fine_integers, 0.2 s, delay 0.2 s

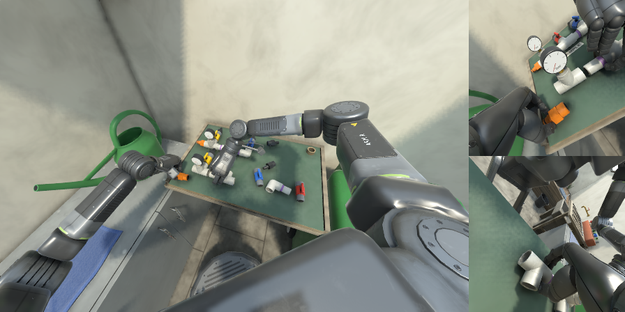R 424 -96 40, 23 25 -94, -74 67 0, 28, tips 15 24 124, 23 67 126, 6 68 125, -10 43 56, -22 42 51. L 498 69 38, 0 1 -100, -80 60 0, 6, tips 16 -31 124, 16 -59 125, 6 -45 62, -10 -43 56, -22 -41 51. Base. Head -20 49. Camera 67 -28 599, 61 -23 -76, -35 -94 0
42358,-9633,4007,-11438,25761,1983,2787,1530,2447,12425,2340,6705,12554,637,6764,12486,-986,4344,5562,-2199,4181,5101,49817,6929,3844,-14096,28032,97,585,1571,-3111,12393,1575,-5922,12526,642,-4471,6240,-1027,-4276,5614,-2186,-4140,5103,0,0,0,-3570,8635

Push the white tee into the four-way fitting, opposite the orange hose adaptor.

43126,-9218,3829,-11320,25813,1958,1332,1696,3821,12125,2238,5931,12370,625,6187,12305,-997,4370,5546,-2146,4144,5141,50698,6245,3839,-13731,28221,117,0,1746,-4904,11797,1876,-4254,11917,638,-4474,6233,-1041,-4303,5607,-2143,-4141,5091,-3,2,1,-3570,8635
